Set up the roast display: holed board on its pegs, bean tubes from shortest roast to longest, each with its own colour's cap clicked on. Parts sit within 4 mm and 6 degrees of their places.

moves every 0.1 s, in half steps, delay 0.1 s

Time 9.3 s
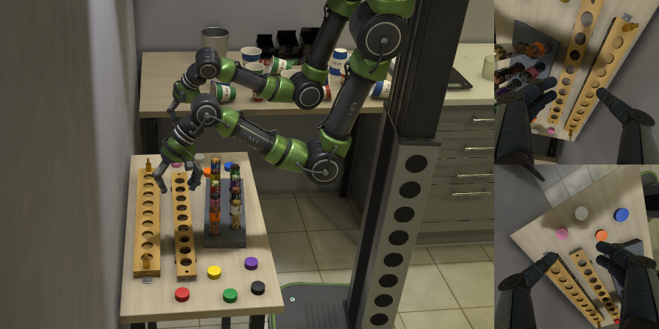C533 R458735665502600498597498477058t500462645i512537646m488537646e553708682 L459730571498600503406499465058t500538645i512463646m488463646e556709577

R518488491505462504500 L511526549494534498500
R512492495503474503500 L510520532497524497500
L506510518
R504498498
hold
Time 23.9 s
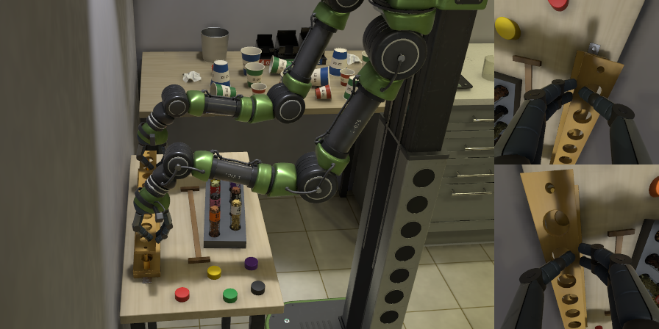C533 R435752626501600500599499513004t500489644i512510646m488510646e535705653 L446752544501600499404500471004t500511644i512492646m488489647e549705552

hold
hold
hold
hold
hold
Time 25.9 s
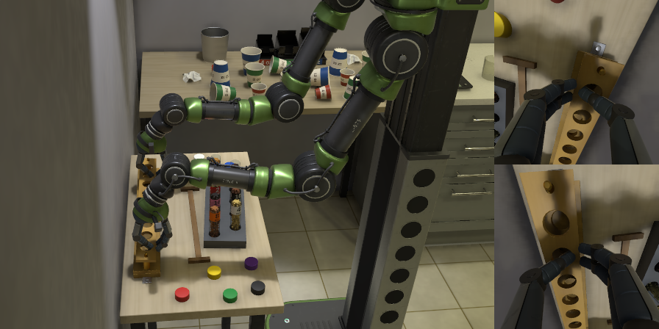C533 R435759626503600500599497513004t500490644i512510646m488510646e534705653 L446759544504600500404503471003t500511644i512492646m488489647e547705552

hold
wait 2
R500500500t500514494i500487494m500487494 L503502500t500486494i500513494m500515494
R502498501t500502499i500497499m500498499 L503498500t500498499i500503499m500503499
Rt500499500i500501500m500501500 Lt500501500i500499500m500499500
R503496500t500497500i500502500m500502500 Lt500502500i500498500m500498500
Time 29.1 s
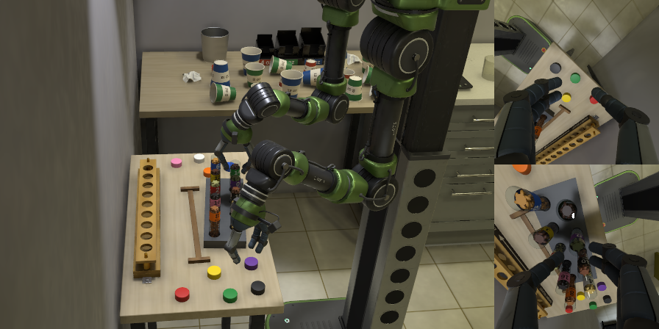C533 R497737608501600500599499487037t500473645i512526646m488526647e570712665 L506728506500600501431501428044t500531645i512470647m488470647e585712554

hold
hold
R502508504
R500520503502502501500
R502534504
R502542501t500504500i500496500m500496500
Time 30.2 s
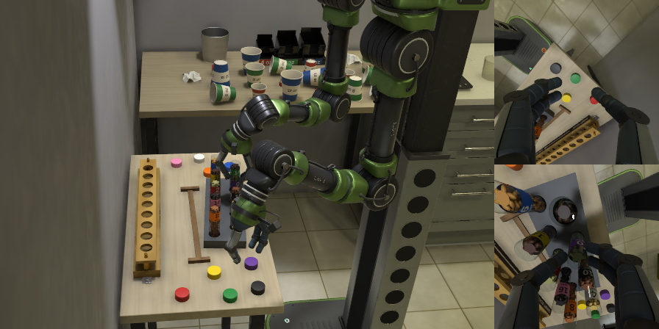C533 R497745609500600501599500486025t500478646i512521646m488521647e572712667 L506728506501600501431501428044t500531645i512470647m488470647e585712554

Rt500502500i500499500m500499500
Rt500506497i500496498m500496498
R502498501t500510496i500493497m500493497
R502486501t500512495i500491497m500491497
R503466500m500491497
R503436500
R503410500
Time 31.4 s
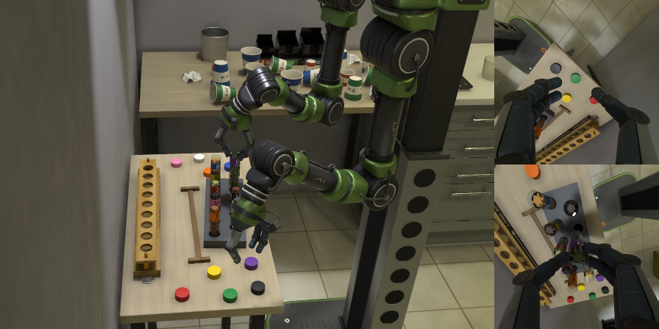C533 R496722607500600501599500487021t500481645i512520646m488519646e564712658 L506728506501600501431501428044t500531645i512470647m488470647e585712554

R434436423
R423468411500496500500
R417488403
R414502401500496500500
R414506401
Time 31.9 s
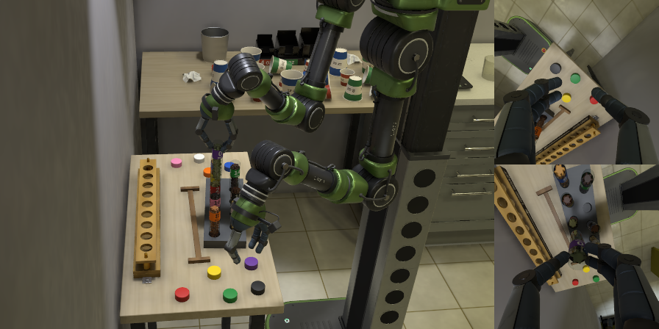C533 R482710591501600500599499489021t500481645i512520646m488519646e546706639 L506729506501600501431501428044t500531645i512470647m488470647e586712554

R414508401500496500500
R412508399499496502500
R412508399
R412508399497496500500
R414510401
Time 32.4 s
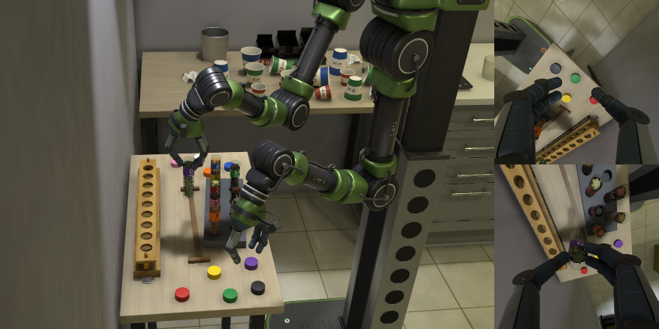C533 R464711570502600501600498492021t500481645i512520646m488519646e532696624 L506729506501600501431501428044t500531645i512470647m488470647e586712554

R414512401
R417524403497498503500t500509497i500490497m500490497
R422540410497496503500
R439564430
R456578450
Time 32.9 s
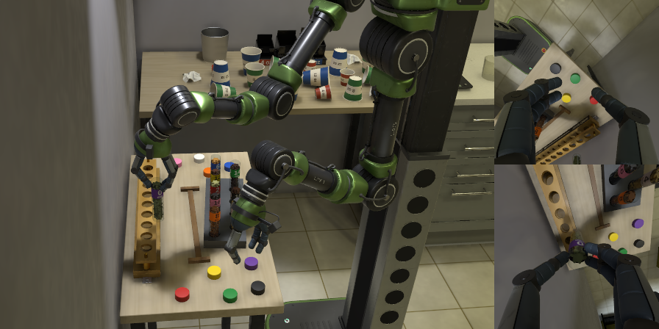C533 R446716549502600501600498494021t500481645i512519646m488519646e520679610 L506729506501600501431501428044t500531645i512470647m488470647e586712555

R476576472
R491560489
R498538499
hold
hold
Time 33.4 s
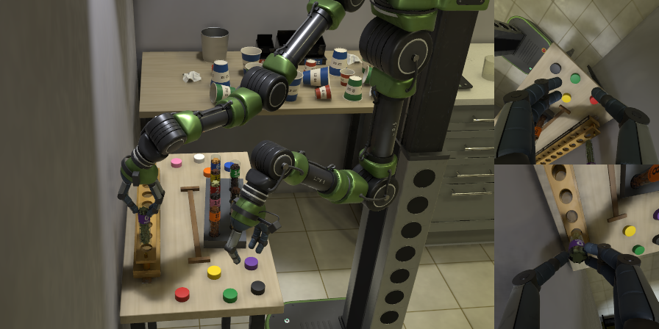C533 R440729542502600501600498495021t500481645i512519646m488519646e516671605 L506729506501600501431501428044t500531645i512470647m488470647e586712555

R503500503
hold
hold
hold
hold
R502496504
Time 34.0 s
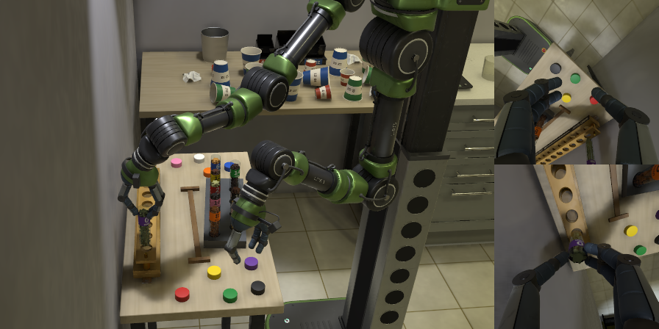C533 R440730542501600500600499495021t500481645i512519646m488519646e516671605 L506729506501600501431501428044t500531645i512470647m488470647e586712555

hold
hold
R502498504
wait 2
R502498504501500498500
R503500503501500496500
R503506503
R503512503
R503524503
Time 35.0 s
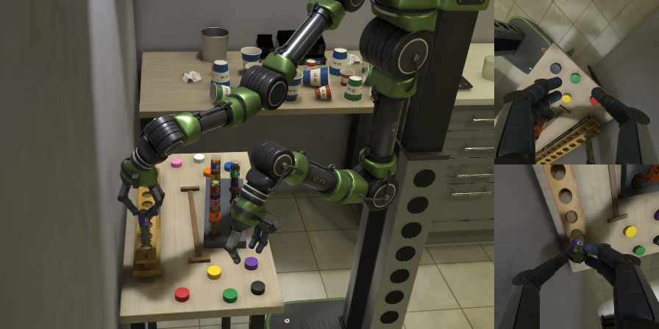C533 R440730542503600501600497495021t500481645i512519646m488519646e515670605 L506729506501600501431501428044t500531645i512470647m488470647e586712555

R502534504
R503544505
R502550504
R503548503
R503538503
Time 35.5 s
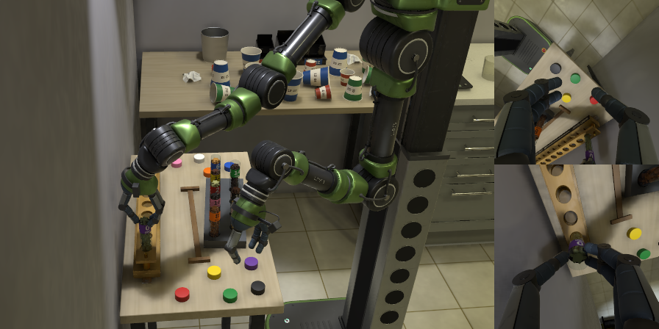C533 R440738543503600501600497495021t500481645i512519646m488519646e514669604 L506729506501600501431501428044t500531645i512470647m488470647e586712555

R503524503
hold
hold
hold
hold
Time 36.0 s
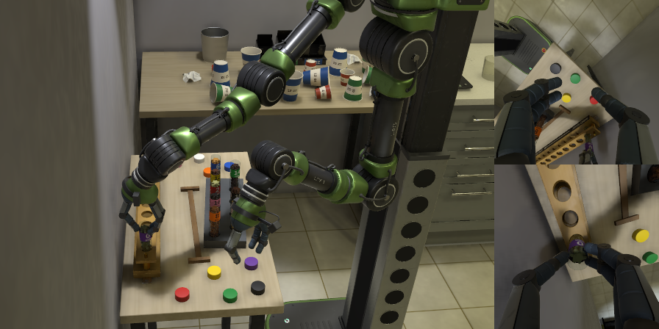C533 R440743543503600501600497495021t500481645i512519646m488519646e513667603 L506729506501600501431501428044t500531645i512470647m488470647e586712555

Rt500507498i500493498m500493498
R503496503t500502499i500498499m500498499
Rt500499500i500501500m500501500
R503494503t500498500i500502500m500502500
R503480503t500497500i500503500m500503500
R503466505t500496500i500504500m500504500
R506456508t500495500i500505500m500505500
R514458517
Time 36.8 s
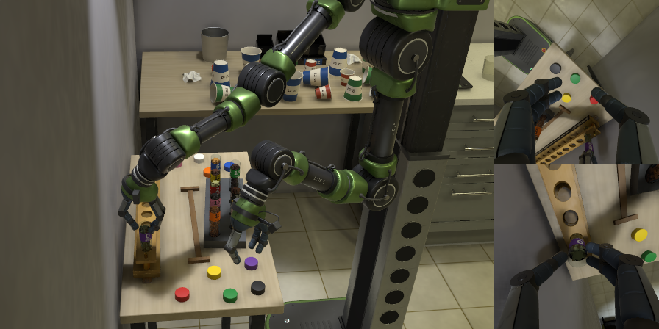C533 R440741542503600501600497495028t500477645i512522646m488522646e514668604 L506729506501600501431501428044t500531645i512470647m488470647e586712555

R529466537
R548476564500502500500
R566482590
R580486607502504501500
R588492616502506501500t500499500
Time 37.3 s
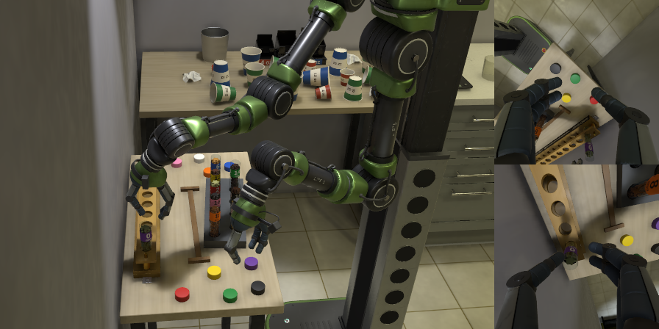C533 R446734551503600500600497494036t500473645i512526646m488526646e521683613 L506729506501600501431501428044t500531645i512470647m488470647e586712555

R591496619500506503500
R590498620502506501500
R590500620502506501500
R588502619500506500500
R588504619500506500500
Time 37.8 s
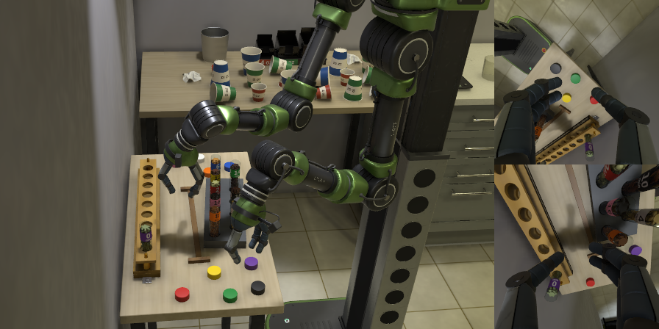C533 R464733574501600500600499491037t500472645i512526646m488526646e539702632 L506729506501600501431501428044t500531645i512470647m488470647e586712554

R585506614
R578508606502504501500
R562512584
R545512559
R524510533
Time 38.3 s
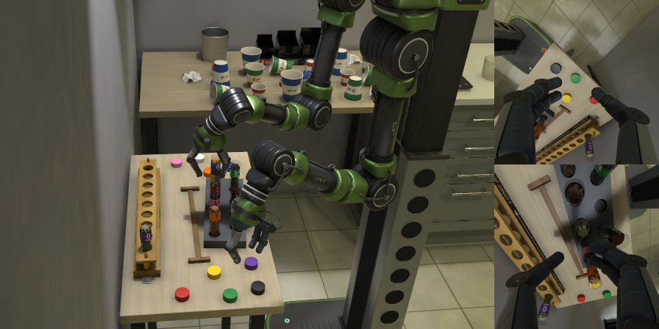C533 R480735596500600500599500487037t500472645i512526646m488526646e555710650 L506728506501600501431501428044t500531645i512470647m488470647e586712554

hold
hold
hold
hold
hold
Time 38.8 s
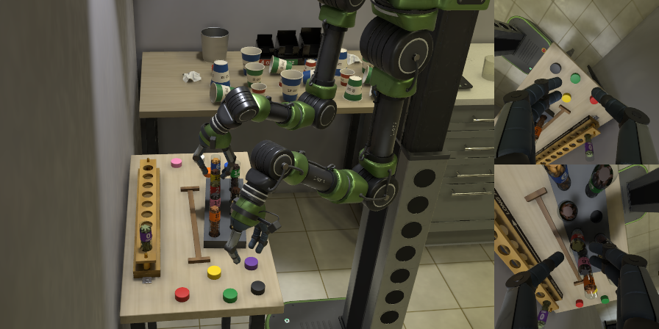C533 R483736600500600500599500487037t500472645i512526646m488526646e559711654 L506729506501600501431501428044t500531645i512470647m488470647e585712554

hold
hold
R503500500
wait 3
R502510501
R502520501498502499500
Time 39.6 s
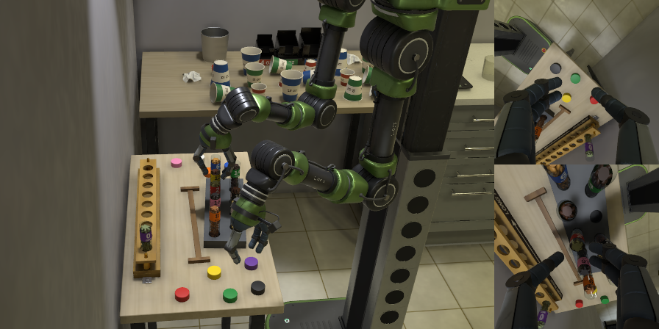C533 R483736600500600500599500487037t500472645i512526646m488526646e559711654 L506729506501600501431501428044t500531645i512470647m488470647e586712554

R502534501
R502542501t500503500i500496500m500496500
R502542501t500504500m500495500
R502534501i500496500
R502520501t500504500i500496500m500495500
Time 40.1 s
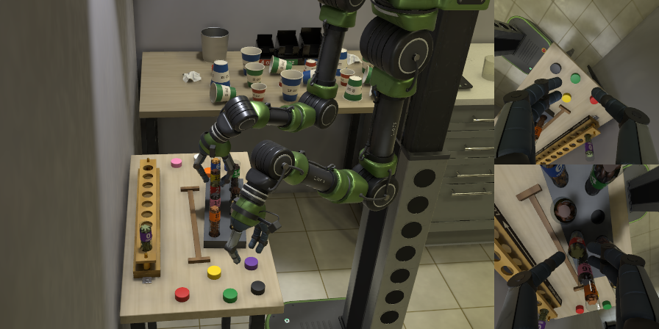C533 R483744600501600500599499486031t500475645i512523646m488523646e560711655 L506729506501600501431501428044t500531645i512470647m488470647e586712554

Rt500504500i500496500m500495500
Ri500496500
Rt500504500i500496500m500495500
Rt500501500i500499500m500499500
R502498501t500506498i500496498m500496498
R502484501t500510496i500493497m500493497
R502470501t500511496i500492497m500492497
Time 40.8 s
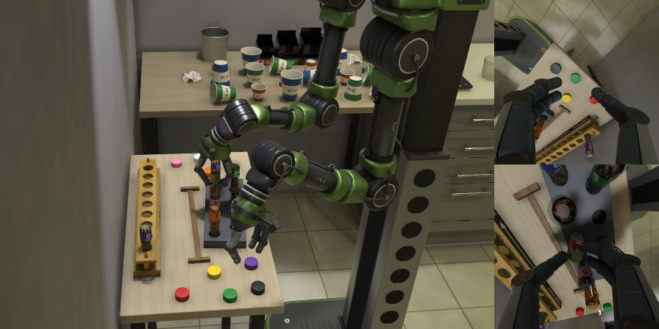C533 R483746600501600500599499486024t500478645i512520647m488518647e560711655 L506729506501600501431501428044t500531645i512470647m488470647e586712554

R498458499m500491497
R491454492i500492498
R474456472
R453460453500498500500
R432464429500496500500
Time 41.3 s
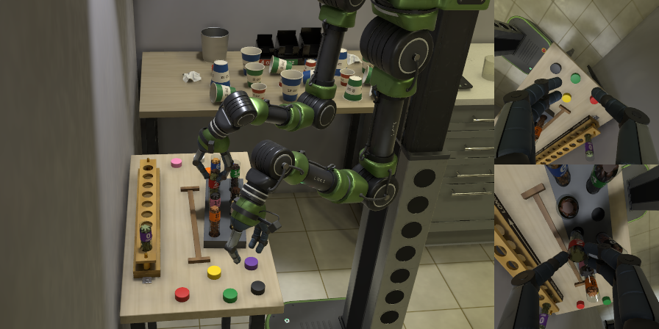C533 R481738599501600500599499486022t500480644i512519646m488518646e557711653 L506728506501600501431501428044t500531645i512470647m488470647e586712554

R418468415500494500500
R410470405500494500500
R407472403500494500500
R405474401500494500500
R407474403497492500500
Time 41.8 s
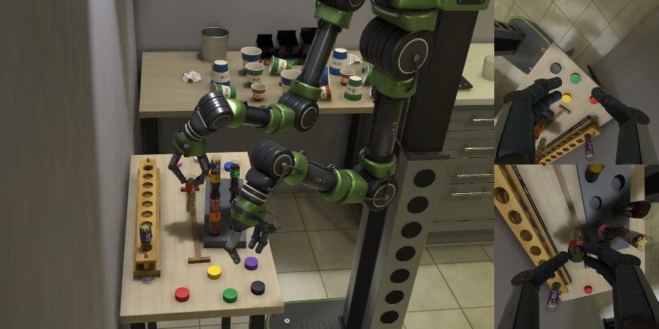C533 R465732581501600500599499490022t500480644i512519646m488518646e541704636 L506729506501600501431501428044t500531645i512470647m488470647e586712554

R407476403
R407480406497494500500
R415486415
R429492429499496502500
R453500453
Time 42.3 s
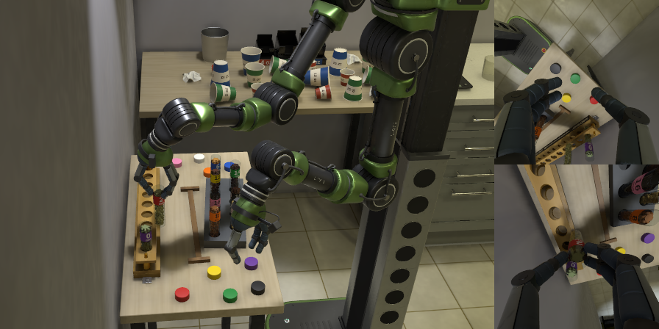C533 R445728561502600500600498494022t500480644i512519646m488518646e523688619 L506729506501600501431501428044t500531645i512470647m488470647e586712554

R475508474
R491508489
hold
hold
hold
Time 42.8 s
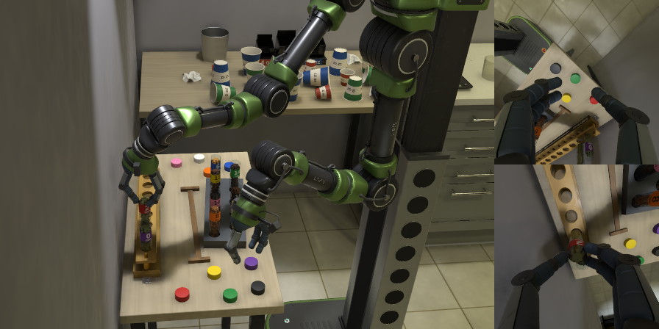C533 R439729554502600500600498495022t500480644i512519646m488518646e517681614 L506729506501600501431501428044t500531645i512470647m488470647e586712555

hold
R500504503501500498500
R500510503503500497500
R500522503
R503534503
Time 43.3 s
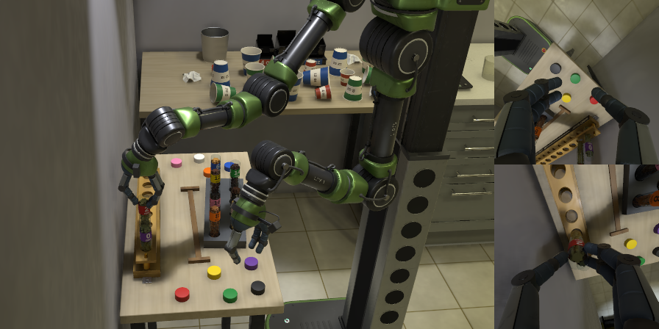C533 R438731554503600501600498495022t500480644i512519646m488518646e517680613 L506729506501600501431501428044t500531645i512470647m488470647e586712555

R503548503
R503556503
R503552503
R503542503
R503524503
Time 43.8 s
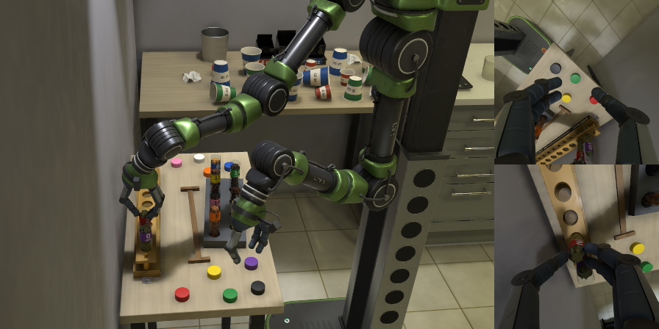C533 R438741554503600501600497495022t500480644i512519646m488518646e517679613 L506729506501600501431501428044t500531645i512470647m488470647e586712555

hold
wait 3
Rt500505499i500496499m500496499
Rt500501500i500499500m500499500
R500496503t500498500i500502500m500502500
R502494504t500497500i500503500m500503500
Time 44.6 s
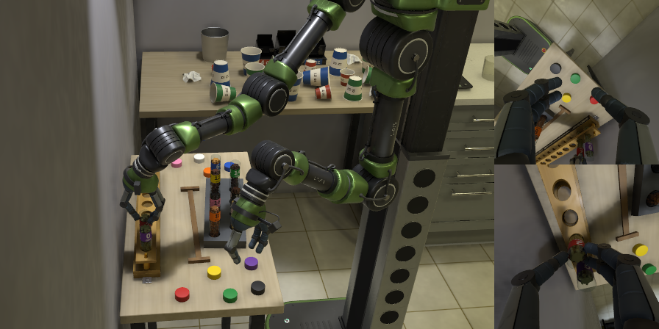C533 R438743554503600501600497495023t500479645i512520646m488518646e517679613 L506729506501600501431501428044t500531645i512470647m488470647e586712555

R502484504t500496500i500504500m500504500
R503470503t500495500i500505500m500506500
R507454504t500497500
R519444508t500498500m500504500
R544448519500502500500
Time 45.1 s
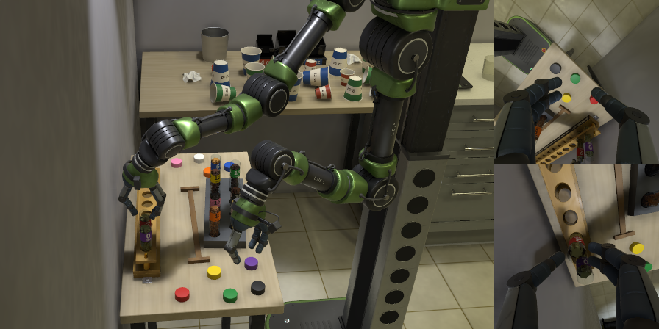C533 R439738554503600501600497495034t500474645i512525646m488525646e517680613 L506729506501600501431501428044t500531645i512470647m488470647e586712554

R572456529t500499501
R598472539500504500500m500501500
R613482546499504502500
R623494549500506503500
R625500551
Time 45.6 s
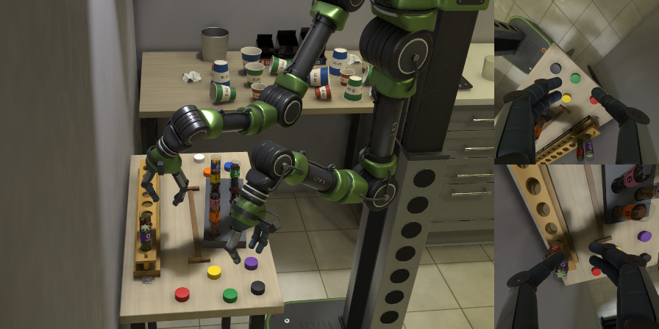C533 R455731560502600500600498493037t500473646i512526647m488526647e528692620 L506729506501600501431501428044t500531645i512470647m488470647e586712554

R626506549500506500500
R623508549500506500500
R623510549500506500500
R623512549500506500500
R617514547
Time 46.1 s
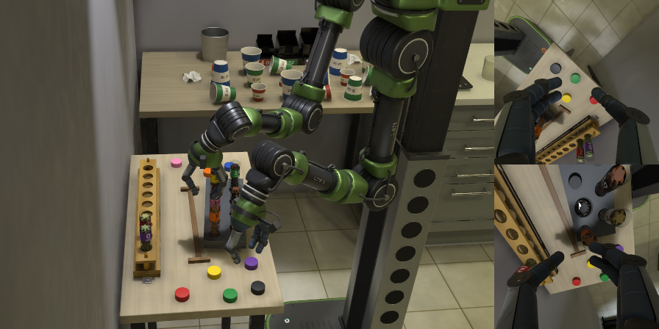C533 R480733570500600500599500489037t500473646i512526647m488526647e545704633 L506729506501600501431501428044t500531645i512470647m488470647e586712554

R604514544500504500500
R579516533
R556516524
R531512513
R515506507
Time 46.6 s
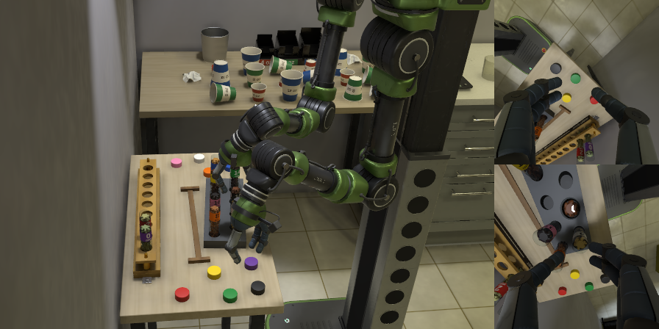C533 R498736577500600500599500487037t500473646i512526647m488526647e557709644 L506728506501600501431501428044t500531645i512470647m488470647e585712554

hold
hold
hold
R502508501
R500520500502502501500
R500534500
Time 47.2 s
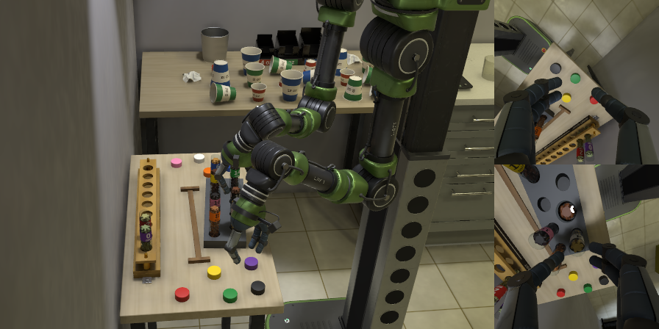C533 R499736578500600500599500487037t500473646i512526647m488526647e558710645 L506729506501600501431501428044t500531645i512470647m488470647e585712554

R500544500t500505500i500496500m500496500
R502542501500500500500t500506500i500495500m500495500
R503534503t500506500
R503520503t500506500i500495500m500495500
Rt500506500i500495500m500495500
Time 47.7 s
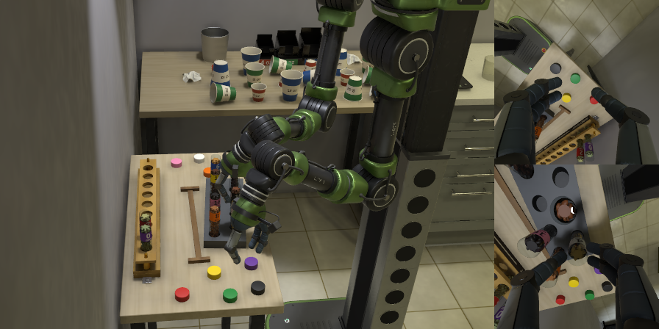C533 R499744577500600501599500486028t500478646i512522646m488522647e559710647 L506729506501600501431501428044t500531645i512470647m488470647e586712554

Rt500501500i500499500m500495500
Rt500503499i500498500m500499500
Rt500508497i500495498m500496498
R502498501t500513495i500492497m500493497
R502484501t500510497i500493498m500494498
R502464501t500508497
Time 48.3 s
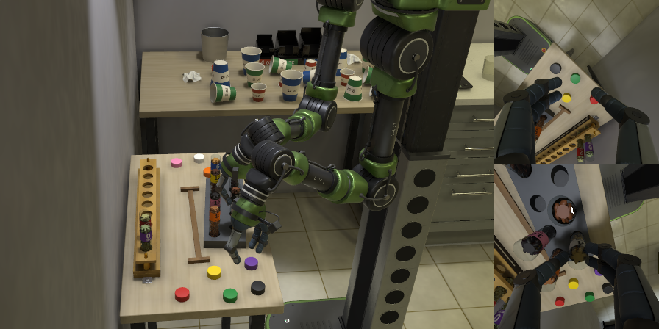C533 R499745577500600501599500486022t500481645i512520646m488520646e559710647 L506729506501600501431501428044t500531645i512470647m488470647e585712554

R502430501
R499402502
R492378501500498500500
R480368499t500509497i500492498m500492498
R460374495501496498500t500510496i500491497
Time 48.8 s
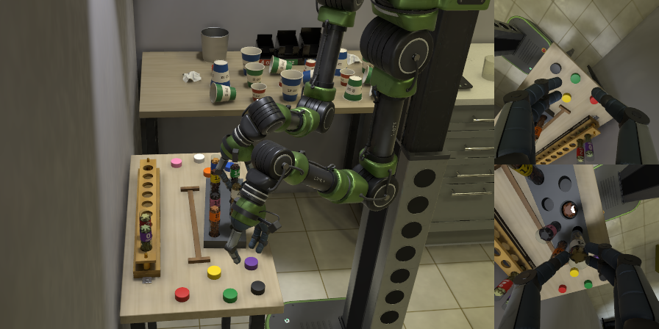C533 R498729577500600500599500487022t500482645i512521647m488520646e556709643 L506728506501600501431501428044t500531645i512470647m488470647e585712554

R437390491501496498500t500511496i500490497m500491497
R408424485500494500500
R385460481
R371492480498496499500
R365510480498496499500
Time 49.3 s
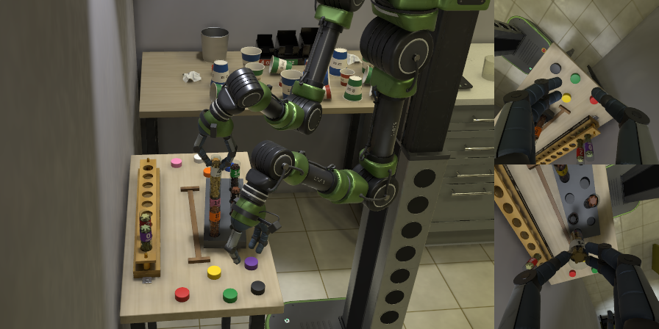C533 R481712574501600501600499490021t500482645i512521647m488520646e544703630 L506729506501600501431501428044t500531645i512470647m488470647e586712554

R363518479500494500500
R363522479499494502500
R365526477
R369534478499496502500
R385552481
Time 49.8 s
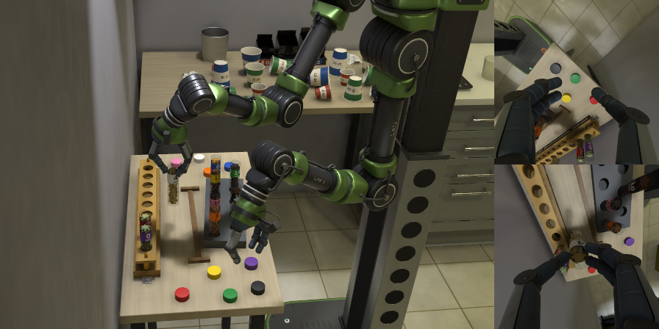C533 R453716569502600501600498493021t500482645i512521647m488520646e529694623 L506729506501600501431501428044t500531645i512470647m488470647e586712554

R407568487499496502500
R440570491
R470558495
R490536499
R500518503
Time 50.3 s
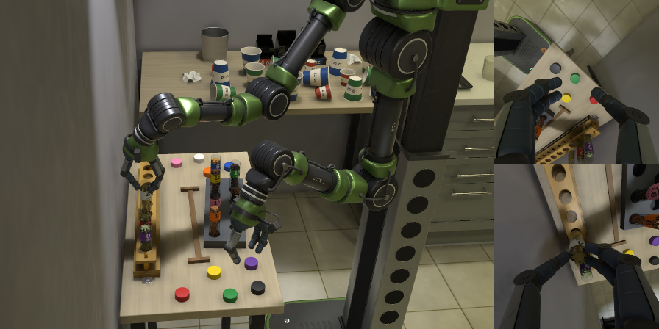C533 R437728566502600501600498495021t500482645i512521647m488520646e519686620 L506729506501600501431501428044t500531645i512470647m488470647e586712555

hold
R503502503
hold
hold
R499504502500500497500
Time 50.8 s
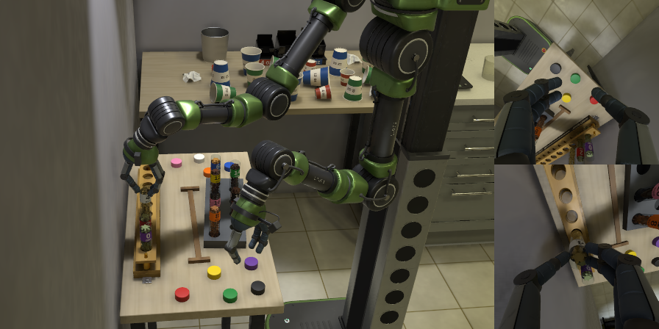C533 R437730566501600501600499495021t500482645i512521647m488520646e519687621 L506729506501600501431501428044t500531645i512470647m488470647e586712555

R499510502500500494500
R499522502
R500534503
R500548503
R502554504
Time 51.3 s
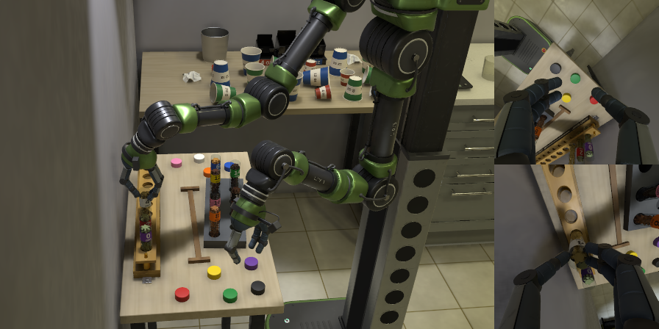C533 R436734566504600501600496495021t500482645i512521647m488520646e518686620 L506729506501600501431501428044t500531645i512470647m488470647e586712554

R503552503
R503542503
R503526503t500510497i500489496m500490497
hold
hold
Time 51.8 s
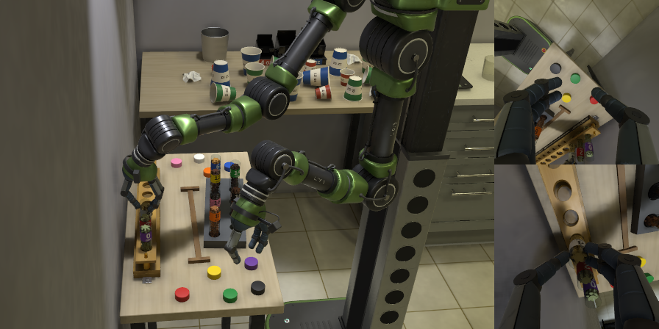C533 R436743566504600501600496495021t500482645i512520646m488520646e518686621 L506729506501600501431501428044t500531645i512470647m488470647e586712555

hold
Rt500508498i500492498m500493498
R502498501t500503499i500497499m500498499
Rt500499500i500501500m500501500
R502496501t500498500i500502500m500502500
R502484501t500497500i500503500m500503500
R503468503t500496500i500504500m500504500
R505458507t500493500i500506500m500505500
R510458513
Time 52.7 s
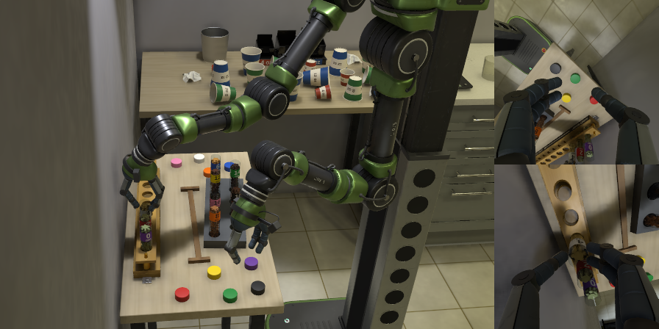C533 R436741566504600501600496495028t500478645i512523647m488523647e518686621 L506729506501600501431501428044t500531645i512470647m488470647e586712554

R523466535t500496500i500502500
R539474556500502500500
R558482583i500499500
R569486601500504500500
R578490613502504501500
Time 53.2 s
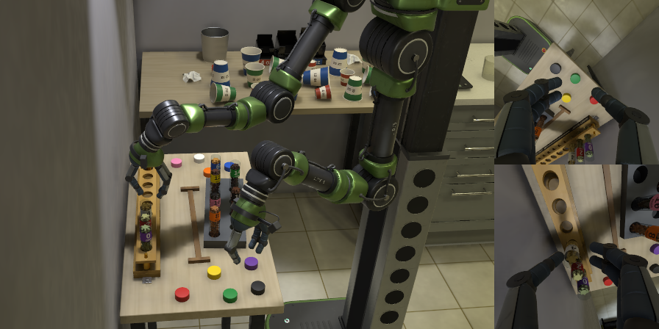C533 R442735573504600500600496495038t500472645i512527647m488527647e524693626 L506729506501600501431501428044t500531645i512470647m488470647e586712554

R581494615500506503500
R582498617
R582500617500506500500
R582500617500506500500
R582500617502506501500
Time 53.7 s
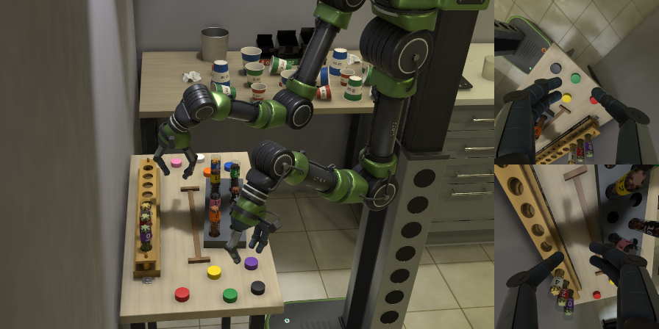C533 R457734596502600500600498491037t500472645i512527647m488527647e540706643 L506729506501600501431501428044t500531645i512470647m488470647e586712554

R582502617
R582504614502504501500
R579506608
R571508599500504500500
R556510579
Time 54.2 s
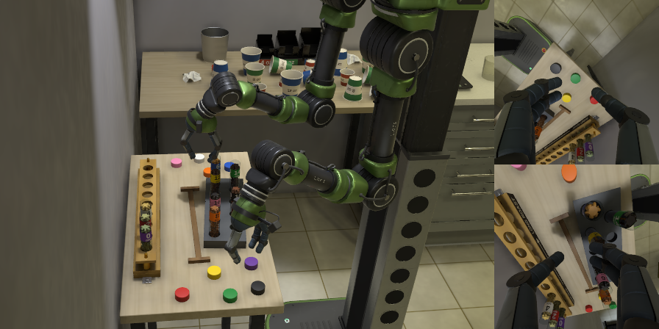C533 R474734620501600500599499488037t500472645i512527647m488527647e560711658 L506728506501600501431501428044t500531645i512470647m488470647e586712554

R540510555
R524508531
R511504515502500501500
hold
hold
